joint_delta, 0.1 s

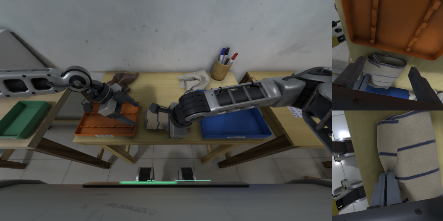R joints 71 29 -97 129 54 -74 12, 303 -10 27, 17 27 -95, 98 0 18, 2. L joints 89 62 -109 122 -81 46 141, 353 131 60, 0 -53 -85, 100 0 0, 80. Torso joints 330. Base. Head 0 56. Camera 111 0 441, 56 0 -83, 0 -100 0

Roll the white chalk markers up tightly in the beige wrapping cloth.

R483510477533398499528498 E499499
